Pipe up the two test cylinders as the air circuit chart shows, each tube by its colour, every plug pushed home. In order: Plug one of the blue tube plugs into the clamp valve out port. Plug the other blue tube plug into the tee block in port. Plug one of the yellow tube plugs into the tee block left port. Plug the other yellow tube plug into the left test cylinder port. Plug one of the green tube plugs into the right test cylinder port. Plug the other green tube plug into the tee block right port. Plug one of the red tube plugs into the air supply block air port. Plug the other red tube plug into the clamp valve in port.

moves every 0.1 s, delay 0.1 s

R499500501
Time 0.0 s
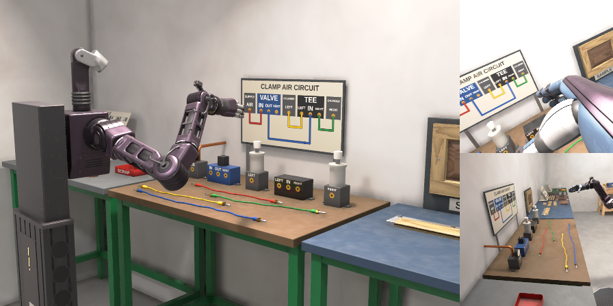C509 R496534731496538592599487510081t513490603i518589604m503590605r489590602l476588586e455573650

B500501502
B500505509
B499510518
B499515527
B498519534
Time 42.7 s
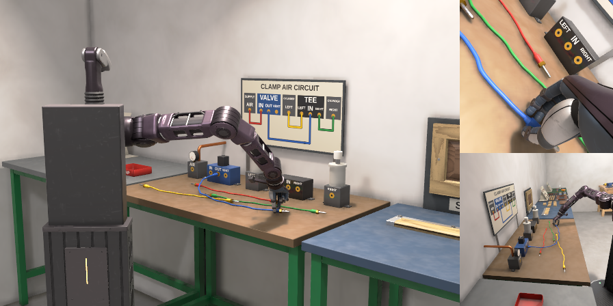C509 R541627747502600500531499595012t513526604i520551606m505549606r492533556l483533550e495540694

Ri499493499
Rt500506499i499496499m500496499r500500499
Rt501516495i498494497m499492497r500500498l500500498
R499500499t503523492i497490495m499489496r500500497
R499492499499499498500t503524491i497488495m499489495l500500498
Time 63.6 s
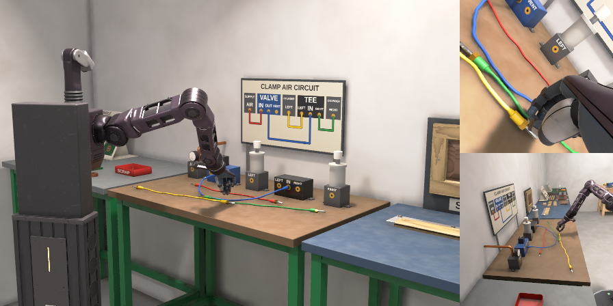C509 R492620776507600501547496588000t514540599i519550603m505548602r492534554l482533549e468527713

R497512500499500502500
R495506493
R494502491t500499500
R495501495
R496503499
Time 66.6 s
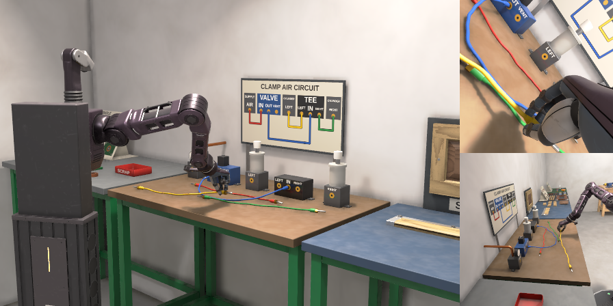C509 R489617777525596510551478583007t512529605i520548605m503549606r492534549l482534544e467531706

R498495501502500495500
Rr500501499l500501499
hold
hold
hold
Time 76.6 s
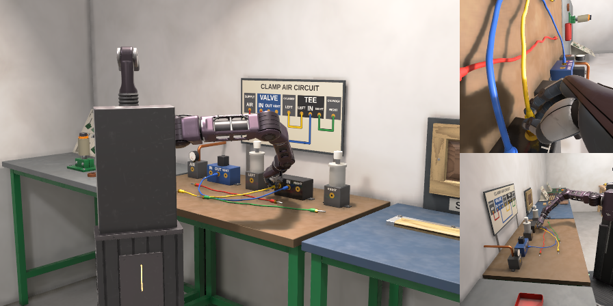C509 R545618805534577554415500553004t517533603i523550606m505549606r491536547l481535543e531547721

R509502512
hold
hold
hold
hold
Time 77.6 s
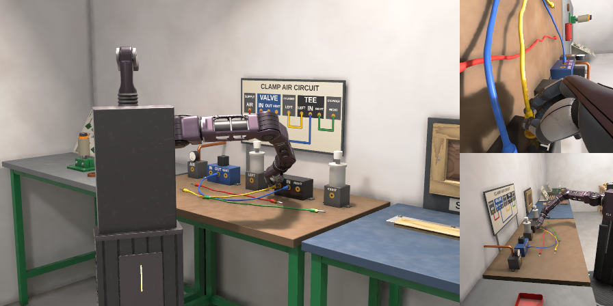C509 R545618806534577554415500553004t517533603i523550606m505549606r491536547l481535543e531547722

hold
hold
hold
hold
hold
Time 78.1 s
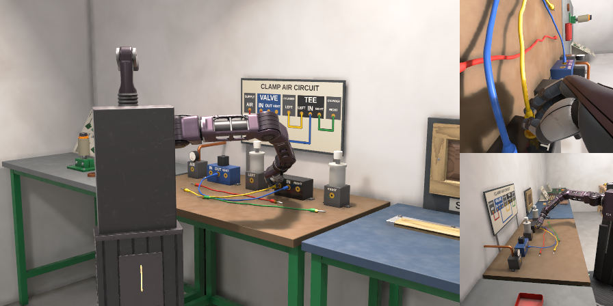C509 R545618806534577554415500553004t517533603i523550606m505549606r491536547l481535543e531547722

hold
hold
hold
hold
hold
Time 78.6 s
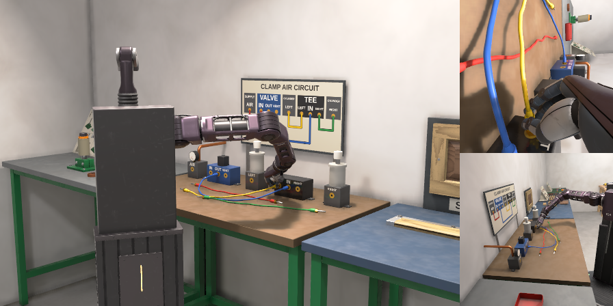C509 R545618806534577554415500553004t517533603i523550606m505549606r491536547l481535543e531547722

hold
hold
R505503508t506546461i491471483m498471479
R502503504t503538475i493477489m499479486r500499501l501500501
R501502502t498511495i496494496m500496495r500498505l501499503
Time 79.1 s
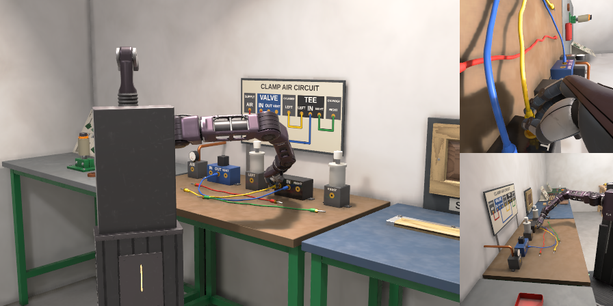C509 R545618806534577554415500553004t517533603i523550606m505549606r491536547l481535543e531547722

R500502502t496489501i499506499m501509499r500498506l501498506
R499501502t497486501i500509500m501510500r500499504
R498498499t496485501i499508500m501511501
R494491493t498492500i499505500m500504500r500500502
R491483488t500499500i499501500l500500501
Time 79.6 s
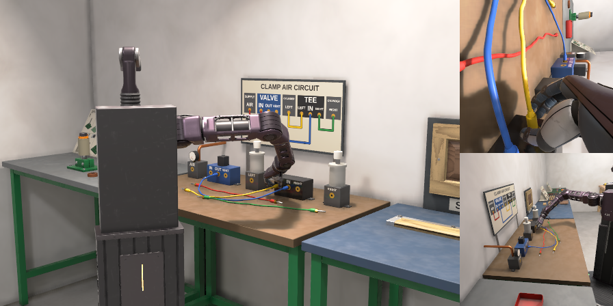C509 R545618806535577554416500555026t513520604i521559605m505559605r491534553l482533549e531546720

R488477484m500499500l500500501
R486473481i500499500m500499500r500500501
R486472481
R487474482
R489479486
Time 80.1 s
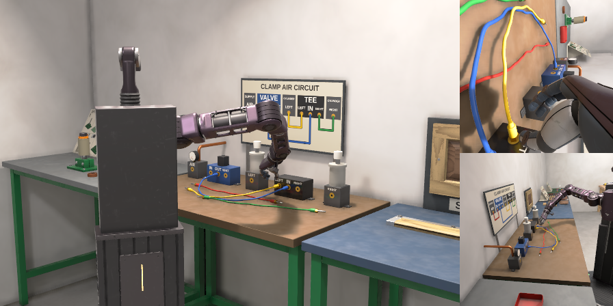C509 R540606797536576554417500555028t513519604i520560605m505559605r491534555l482533550e529535709

R491484490
R495492495
hold
hold
hold
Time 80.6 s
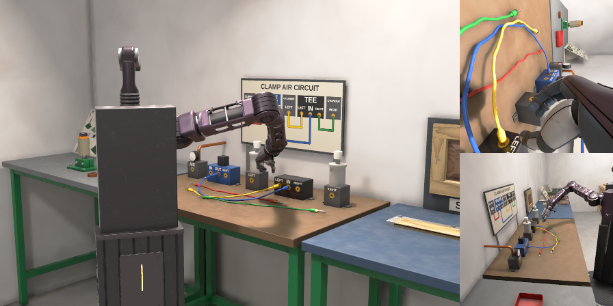C509 R536599792536576554417500555027t513519604i520559605m505559605r491534555l482533550e527529703

hold
R498499500
hold
hold
hold
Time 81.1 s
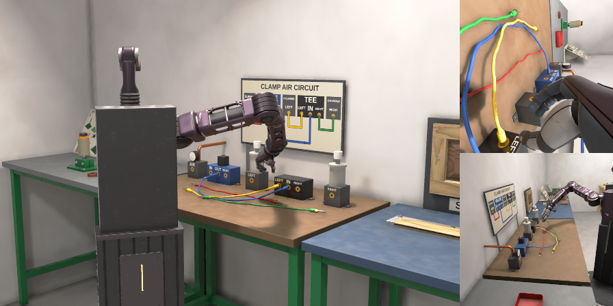C509 R536599792535576554416500555027t513519604i520559605m505559605r491534555l482533550e527529703

hold
hold
hold
hold
hold
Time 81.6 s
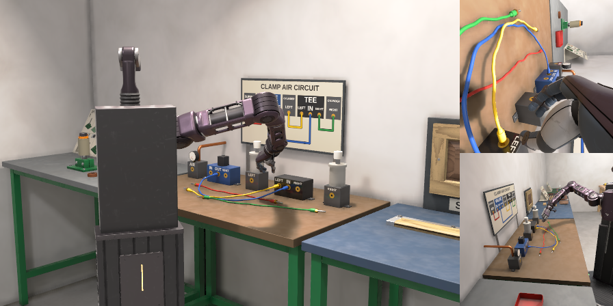C509 R536599792535576554416500555027t513519604i520559605m505559605r491534555l482533550e527529703

hold
hold
hold
hold
hold
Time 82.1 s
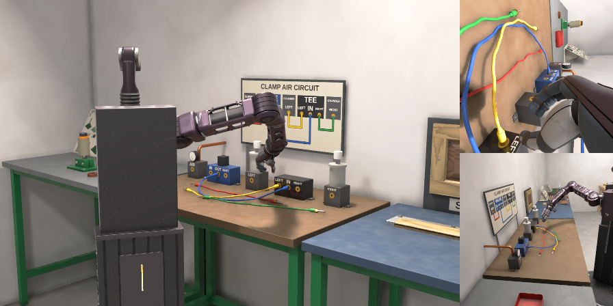C509 R536599792535576554416500555027t513519604i520559605m505559605r491534555l482533550e527529703

hold
hold
hold
hold
hold
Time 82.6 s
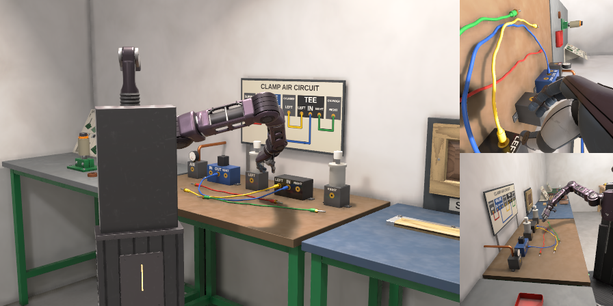C509 R536599792535576554416500555027t513519604i520559605m505559605r491534555l482533550e527529703

hold
hold
hold
hold
hold
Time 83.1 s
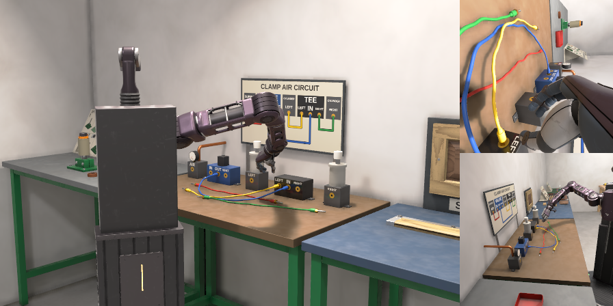C509 R536599792535576554416500555027t513519604i520559605m505559605r491534555l482533550e527529703

hold
hold
hold
hold
hold
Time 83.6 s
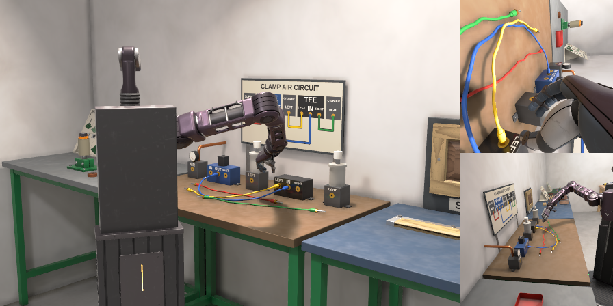C509 R536599792535576554416500555027t513519604i520559605m505559605r491534555l482533550e527529703

hold
hold
hold
hold
hold
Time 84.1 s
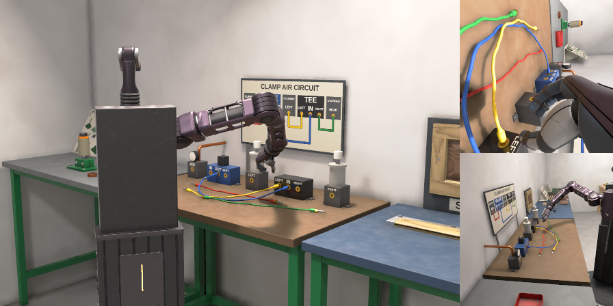C509 R536599792535576554416500555027t513519604i520559605m505559605r491534555l482533550e527529703

hold
hold
hold
hold
hold
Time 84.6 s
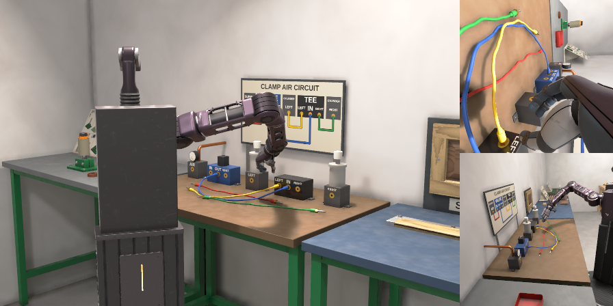C509 R536599792535576554416500555027t513519604i520559605m505559605r491534555l482533550e527529703

hold
Ri500501500
Rt500494501i500508502m500504501r500499503l500500501
Rt500484502i499518502m499514502r500498517l501498510
Rt500475500i498524499m499523501r498516540l500506530
Rt500477498i498520497m498524499r498545543l496533539
Rm499516498r498555526l493555523
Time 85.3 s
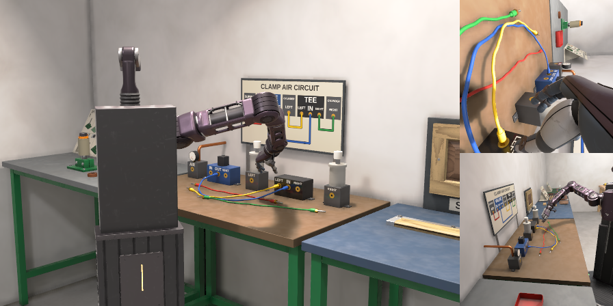C509 R536599792535576554416500555059t513504606i519578607m505573607r491533577l483530564e527529703

Rr500535506l495543506
Rr500518498l499523495
Rl500509496
R498501500500503501500t500514501i499490501m500489500r500492499l500491504
R497502498501508504500t500516501i499488501m500488500r500490499l500491504
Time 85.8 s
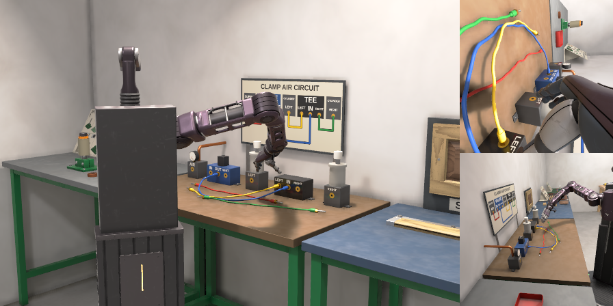C509 R536599792535576554416500555081t513490603i518589604m504589605r489589603l477586587e527529703

R495504495502514508500t500513500i500488500m500488500r500490499l500490504
R492506493502520511500t500511500i500490500m500488500r500489500l500488501
R491507492503524513500t500513500i500489500m500488500r500488500l500489500
R491508492503525514500t500512500i500489500m500488500r500488500l500492499
R492508492503526515500t500504500i500489500r500490500l500498499
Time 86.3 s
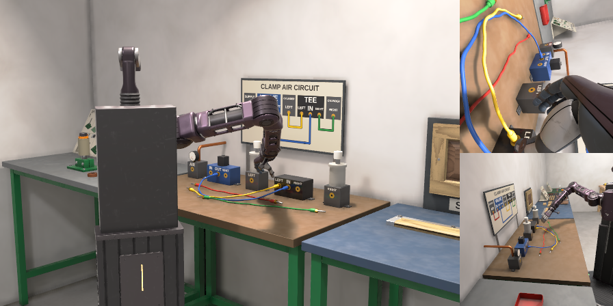C509 R534602789538581546437486577045t513512605i517570606m504569605r489570602l477566592e526532698

R492508492503526515500t500503500i500494500m500495500r500495500l500497500
R491509492503526515500t500503499m500499499r500496500e499521486
R491509491503527515500t502522494i500489497m500494498
R491508492503527515500t500507499i500495499m500498500
R492508492503526514500t502520493i500488497m500493499
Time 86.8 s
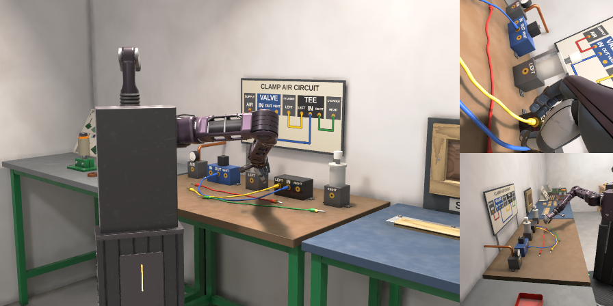C509 R530607784533588533487470594022t513524603i517557605m504560604r489560602l477561592e526543689

R493508492503525514500t499489502i500506501m500501501
R493508492502524513500t499488503
R493507493502521512500
R494505495501516509500
R496503497501510505500
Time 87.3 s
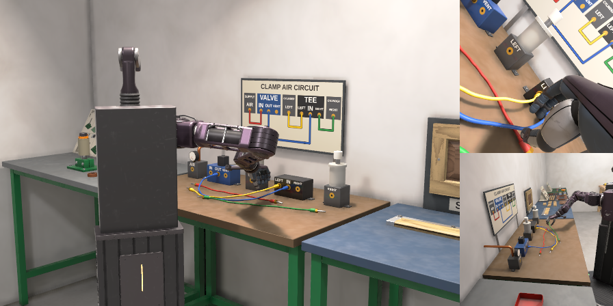C509 R526612779522594525538468587024t513522604i517558605m504559605r489559602l477561592e525556686

R498502499500504502500t500499500
hold
R499500501500500500500
R499499501
B501501499
B504504497
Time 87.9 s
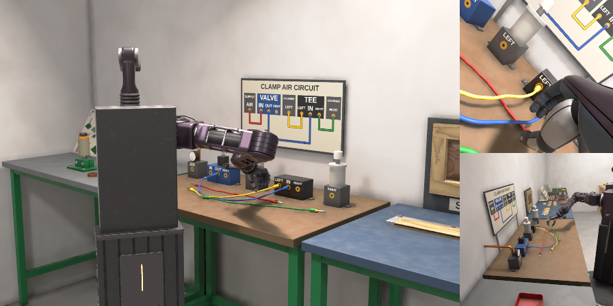C509 R525613778520595524547469583026t512520604i517559605m504559605r489559602l477561592e525558686

B509509493
B515515490
B521520486
B526524482
B530528479
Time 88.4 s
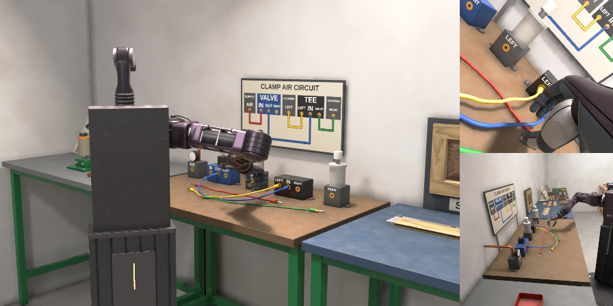C509 R521613779520595524550469581026t512520604i517559605m504559605r489559602l477561592e517558687

B533532477
B538536474
B541539471
B545542469
B547544467
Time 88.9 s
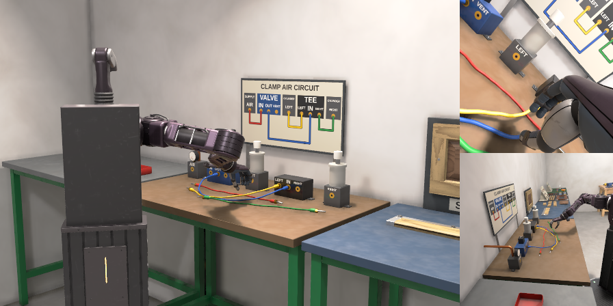C509 R506613783522595522557469576026t512520604i517559605m504559605r489559602l477561592e494558692

B549545466
B551547464
B551547464
B552548464
B552548465
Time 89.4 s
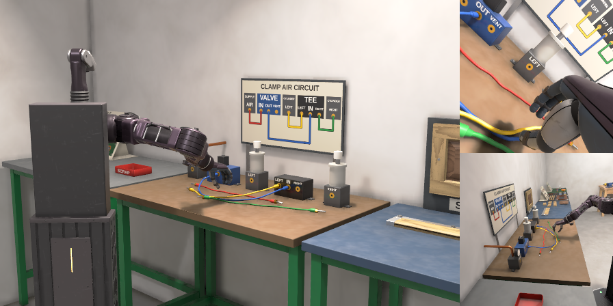C509 R487613791525595518567469568026t512520604i517559605m504559605r489559602l477561592e463558702

B552548464
B550547465
B548545467
B545542469
B542539470
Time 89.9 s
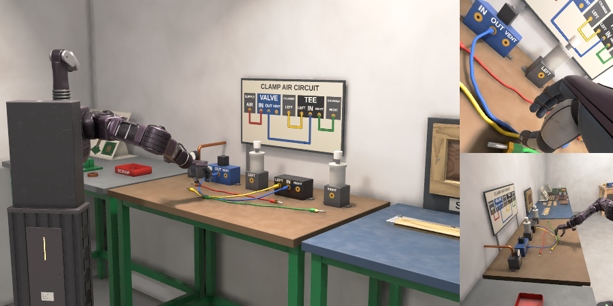C509 R468612802527595515575469559026t512520604i517559605m504559605r489559602l477561592e432558717

B539536473
B536533475
B531530478
B527526481
B522521485
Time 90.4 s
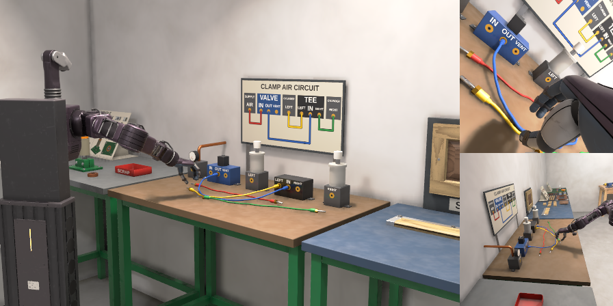C509 R456613812529595512581469551026t512520604i517559605m504559605r489559602l477561592e411558730

B516516488
B511511492
B506506496
hold
hold
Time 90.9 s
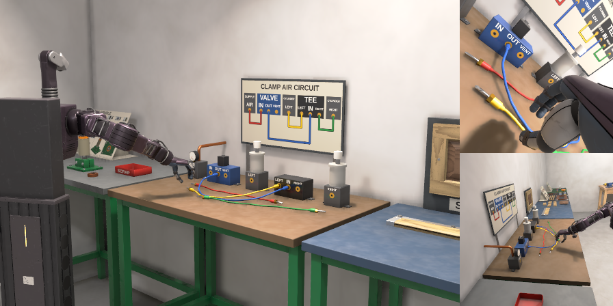C509 R451613816529595511583469547026t512520604i517559605m504559605r489559602l477561592e403558737

hold
hold
hold
hold
R499500501
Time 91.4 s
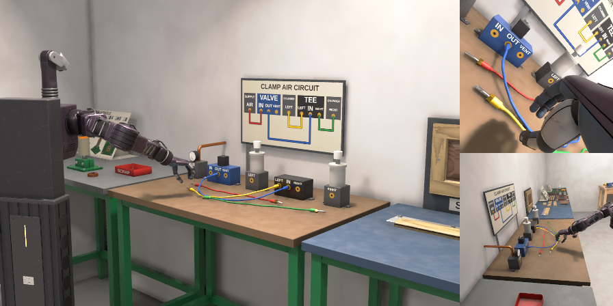C509 R450613816529595511583469547026t512520604i517559605m504559605r489559602l477561592e403558736

hold
hold
R503504508499500504500
R507509516497499509500
R511514523496498513500
R513517526496499515500
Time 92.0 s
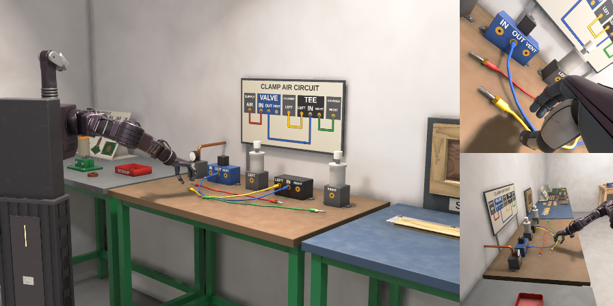C509 R452616820520598508584478549026t512520604i517559605m504559605r489559602l477561592e407556740

R512518526496499514500
R510520523496499513500
R506520515497499508500
R502517506
R500509501500500501500
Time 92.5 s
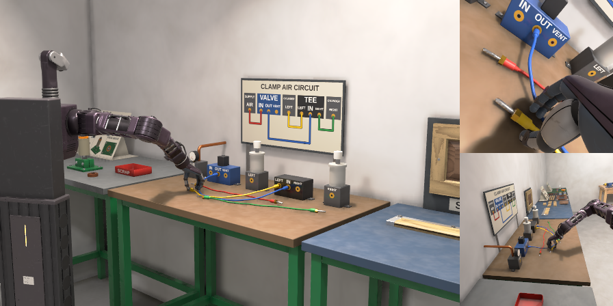C509 R457626830499600502586500551026t512520604i517559605m504559605r489559602l477561592e422553757

R499503500
Rr500501500
Rm499501501
hold
R498501500t500503500i500497500m500498501r500498501l500497500
R498493501t501514497i500494499m500498500r500496501l500495500
R498485502t500502500i500498500m500498500r500498500l500498500
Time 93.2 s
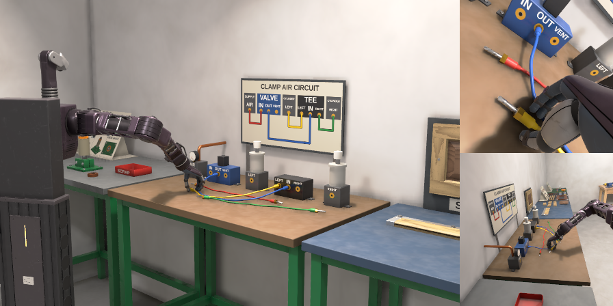C509 R457627830499600503586500551025t513520604i517558605m503559605r489559602l477560592e423553758

R498490504t502517494i500492498m500495498r500495500l500496500
R498502505t500496501i500502501m500501500r500499500l500499500
R502507506t499493502i500502501m500501501r500501500l500501500
R507505506m500501501
R506503504l500502500
